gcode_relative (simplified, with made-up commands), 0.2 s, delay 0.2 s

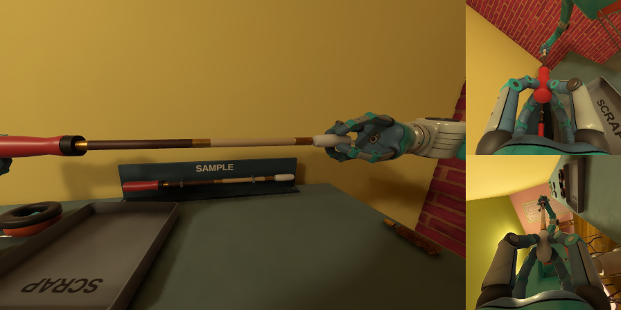R 409 -234 1052, -1 100 0, -87 -1 -49, 20, tips 0 -17 122, 17 0 122, 0 17 122, -16 0 122. L 406 262 1054, -1 -100 3, -99 0 -11, 21, tips 0 16 121, 17 0 122, 0 -19 122, -18 0 122. Base. Camera 169 -14 1093, 96 -14 -24, -15 -99 0

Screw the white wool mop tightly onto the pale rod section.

T1 G91 G1 X-6.4 Y-13.1 Z24.8 A-4.3 B-6.6 C3.6 S59.3
T1 M100 (thumb) 0.0 -3.9 0.2
T1 M100 (index) 7.7 0.0 -0.2
T1 M100 (middle) 0.0 3.9 0.3
T1 M100 (ring) -3.7 0.0 0.2
T2 G91 G1 X0.0 Y0.0 Z0.0 A0.0 B0.0 C0.0 S6.4
T2 M100 (thumb) 0.0 -1.0 -0.5
T2 M100 (middle) 0.0 -0.5 1.0
T2 M100 (ring) -0.5 0.0 2.0
